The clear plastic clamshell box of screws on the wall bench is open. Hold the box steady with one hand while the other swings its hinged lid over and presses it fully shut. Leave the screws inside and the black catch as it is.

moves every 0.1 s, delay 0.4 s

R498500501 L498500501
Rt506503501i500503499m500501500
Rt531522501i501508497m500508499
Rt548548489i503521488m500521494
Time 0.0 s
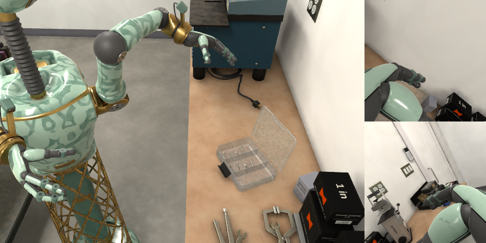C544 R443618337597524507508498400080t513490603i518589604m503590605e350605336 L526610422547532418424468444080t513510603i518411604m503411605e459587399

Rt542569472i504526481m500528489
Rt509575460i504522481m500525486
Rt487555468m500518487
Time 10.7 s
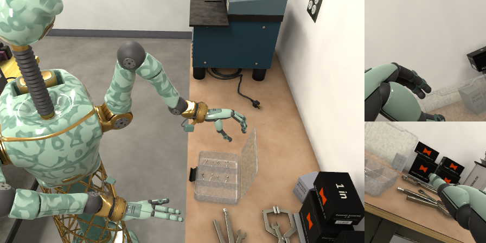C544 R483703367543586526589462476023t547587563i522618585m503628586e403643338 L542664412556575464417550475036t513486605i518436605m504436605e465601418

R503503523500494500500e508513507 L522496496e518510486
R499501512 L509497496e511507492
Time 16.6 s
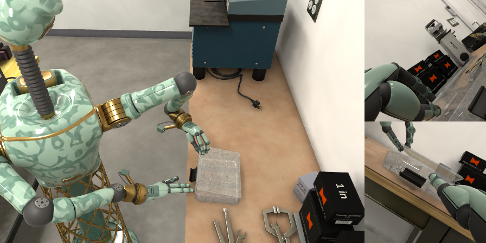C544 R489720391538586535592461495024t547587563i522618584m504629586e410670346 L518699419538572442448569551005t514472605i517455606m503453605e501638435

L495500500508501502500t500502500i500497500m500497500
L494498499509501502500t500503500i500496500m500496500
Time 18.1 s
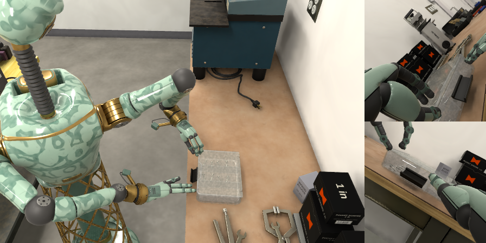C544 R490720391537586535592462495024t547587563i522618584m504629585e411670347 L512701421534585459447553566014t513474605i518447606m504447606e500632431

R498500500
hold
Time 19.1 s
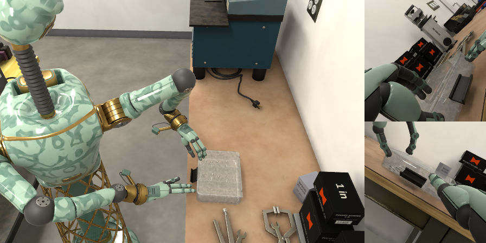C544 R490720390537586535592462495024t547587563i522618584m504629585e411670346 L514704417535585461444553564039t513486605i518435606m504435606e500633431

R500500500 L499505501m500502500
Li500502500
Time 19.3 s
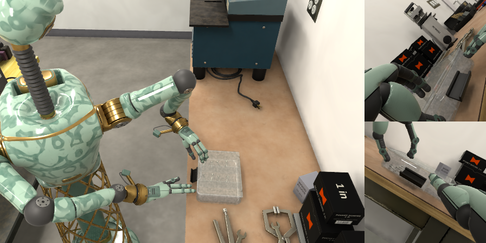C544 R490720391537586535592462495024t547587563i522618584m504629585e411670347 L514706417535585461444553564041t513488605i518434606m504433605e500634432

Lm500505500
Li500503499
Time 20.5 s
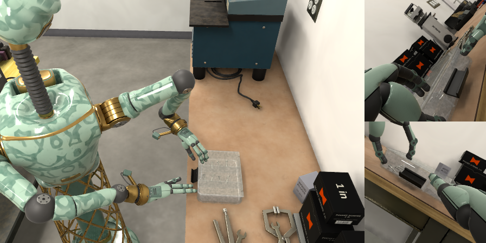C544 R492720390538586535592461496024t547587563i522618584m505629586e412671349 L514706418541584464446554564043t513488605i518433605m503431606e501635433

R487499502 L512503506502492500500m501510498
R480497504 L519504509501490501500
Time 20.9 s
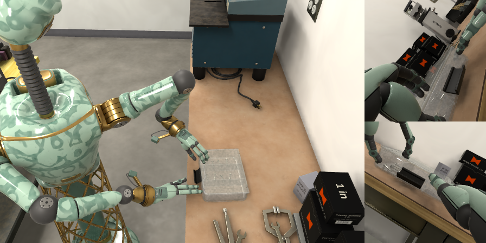C544 R496720389538586535592462495023t547587563i522618584m504628586e410677350 L515706417548583470444555563043t513488605i518433605m503433606e501635434

R471489500 L527505512501489501500m500504500e501498493
R473486498 L524505511501490501500
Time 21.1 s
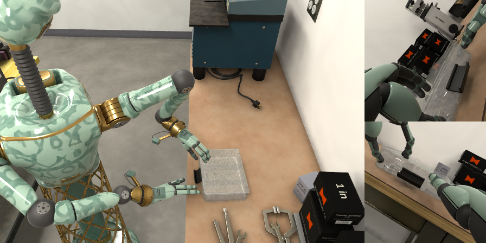C544 R491719390538586535592462495023t547587563i522618584m503628585e408679347 L519706419551582475440555558041t513488605i519434605m504436605e500634433

R477485497 L521505509501491502500i499503500m500503500
R483487498m501500500e488496488 L517505508501493502500t500498499m500502500
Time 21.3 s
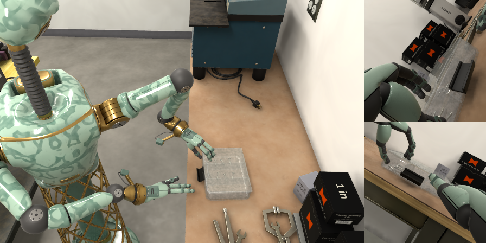C544 R486718390538586535592462495024t547587563i522618584m503629585e404680343 L523706421552582478436555554040t513489605i519435605m504437605e500633433

R490491499 L513505507500495501500m500501501
R496496501 L508505505500497501500
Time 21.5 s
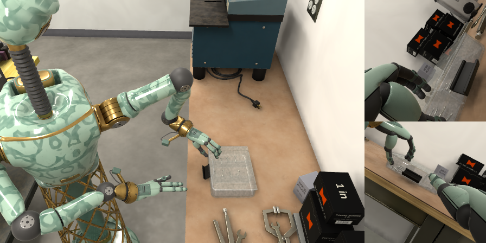C544 R478714389538586535592461495024t547587563i522618584m503629585e400679339 L530706423554582483432555548040t513489605i518435605m504437604e500633431

Lt499498500i500502500m499500501
hold
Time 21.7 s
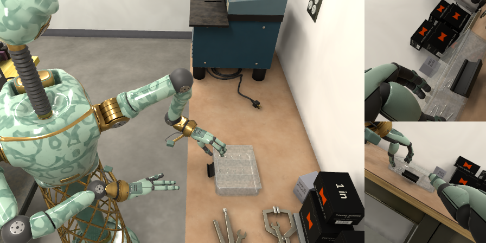C544 R475711389538586535592461495024t547587563i522618584m503629586e397678336 L533706424554583485430555545040t513488605i518435605m504437604e500632431

R501501501 Lm499500501
L502504502
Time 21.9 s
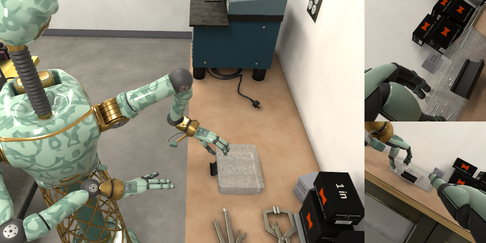C544 R473710388538586535592461495024t547587563i522618584m504629586e396678336 L535706425555582486429555543039t513488604i517435605m504436605e500632431

hold
R502501501 Lm501500500
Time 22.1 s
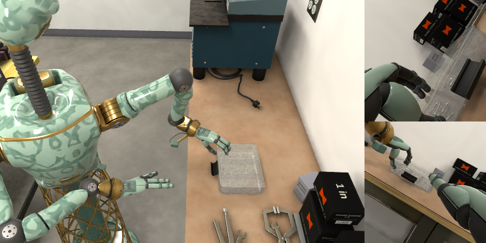C544 R473710388537586535592462495024t547587563i522618584m504629586e396678336 L535706425555582486428555543040t513487604i517434606m503435605e500632431

R503501501
hold
R501501501
Lt499500500
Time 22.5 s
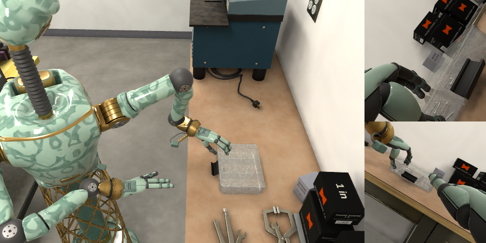C544 R473710388537586535592462495024t547587563i522618584m504629586e396678336 L535706425555582487428555543040t513487604i517434606m503435605e500632431

Lt499500500
R500500500 Lt499503501i500500499m500497501
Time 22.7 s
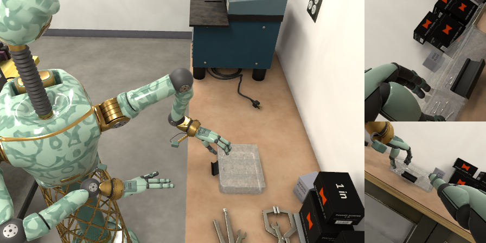C544 R474710389537586535592462495024t547587563i522618584m504629586e396678336 L535706425555582487428555543040t513487604i518433606m503434605e500632431

R496498495500502500500 L497499502t499513500i501491499m500487500
R490496488500503500500 L494493502t499515500i501489500m500485500
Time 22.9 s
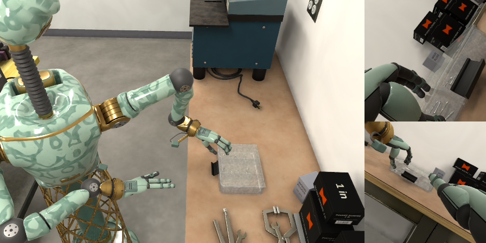C544 R474710389537586535592462495024t547587563i522618584m504629586e396678336 L535706425555582487428555543040t513487604i518433606m504434605e500632431

R483494482500504500500 L493483498t500509499i500490500m500491499
R477492477500505500500 L492475493t501502499i500496500m500498499
R479493479500504500500 L495472484t501499500e488478472
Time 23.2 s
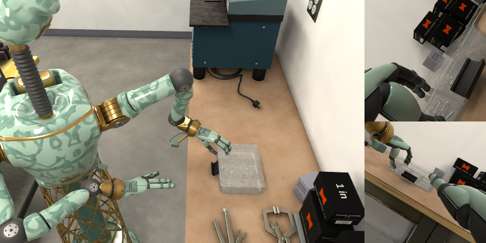C544 R473710387538586534592462494024t547587563i522618584m504629586e395678335 L535706426554583487428554543048t512491605i518431605m504430606e499632431

R485495486500503500500 L499475473m500501500
R493498493 L501485460496503501500
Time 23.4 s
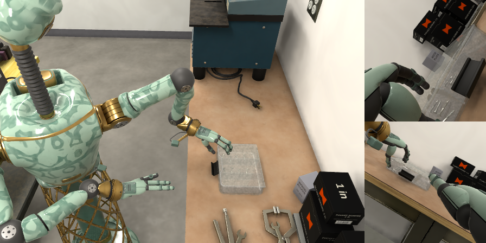C544 R472709385538586534592462492024t547587563i522618584m504629586e391677332 L535705426554583487427554543063t512499605i518424605m504422606e498628429

L501495452492506503500
L499500451491507503500
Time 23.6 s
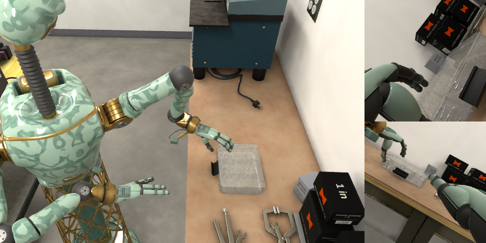C544 R466707379540586532592462488024t547587563i522618584m504629586e386675329 L533697422554583487427554543065t512499604i518422605m504421605e495623423

L497502454492506502500
L496514466495504501500
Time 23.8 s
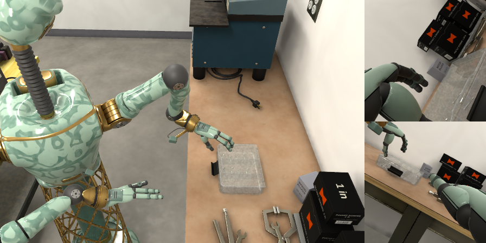C544 R464706377540586532592462487024t547587563i522618584m504629586e384674328 L533694416554583487428554543065t513499604i518422605m504422605e492619418

L496526480
L500525490
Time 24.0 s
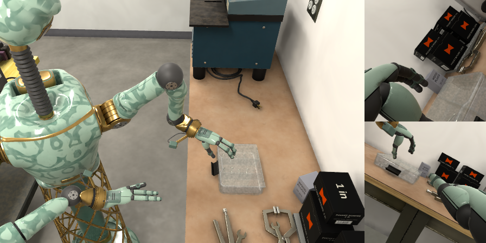C544 R465706377540586532592462487024t547587563i522618584m504629586e385674328 L534693402550583477428555543064t513499604i518422605m504422605e490618416

L505516495
L509507498
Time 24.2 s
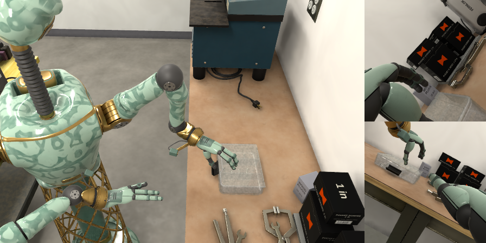C544 R465706377540586531592462487024t547587563i522618584m504629586e385674328 L533695395549583473429556543064t513499604i518422605m504422605e492620414

L511502500
L514500501
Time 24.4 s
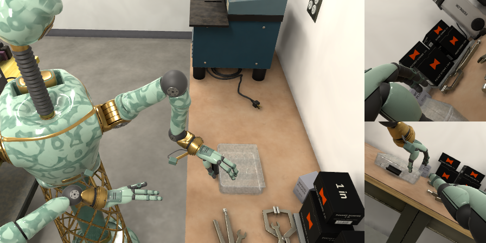C544 R465706377540586531592462487024t547587563i522618584m504629586e384674328 L533702391548583472429556543064t513499604i518422605m504422605e496626413

L516500501
L518500501
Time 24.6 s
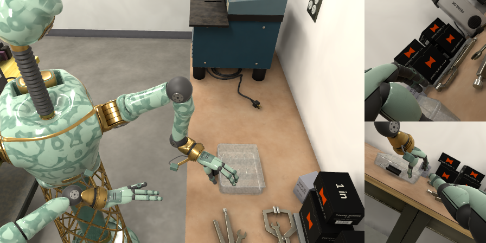C544 R465706377540586531592462487024t547587563i522618584m504629586e384674328 L535704390548583472429556543064t513499604i518422605m504422605e497628413

L518499501
L517499502
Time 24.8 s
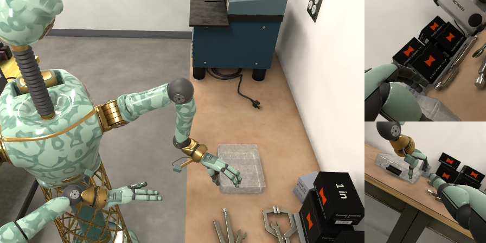C544 R465706377540586531592462487024t547587563i522618584m504629586e384674328 L539704390548583471429556543064t513499604i518422605m504422605e498628414

L514499502
L508499502
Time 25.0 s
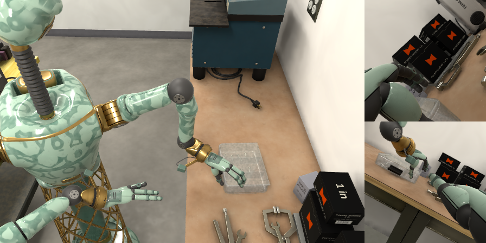C544 R465706377540586531592462487024t547587563i522618584m504629586e384674328 L542704390548583471429556543064t513499604i518422605m504422605e498629414

hold
hold
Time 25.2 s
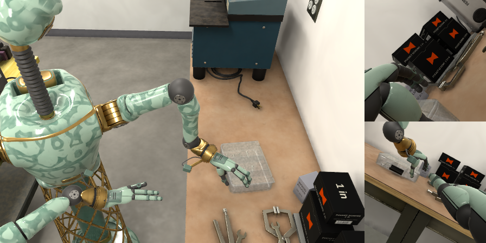C544 R465706377540586531592462487024t547587563i522618584m504629586e384674328 L546704390548583471429556543064t513499604i518422605m504422605e498629414

L498499500
hold
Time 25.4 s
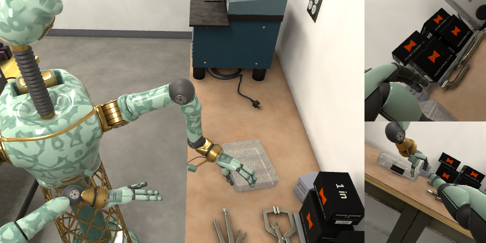C544 R465706377540586531592462487024t547587563i522618584m504629586e384674328 L549704390548583471429556543064t513499604i518422605m504422605e499629415

hold
R497500500
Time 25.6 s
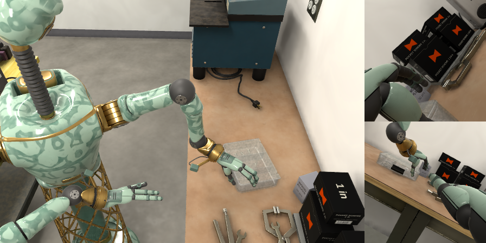C544 R465706377540586531592462487024t547587563i522618584m504629586e384674328 L549704390548583472429556543064t513499604i518422605m504422605e499629415

R496499500
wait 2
L492494500
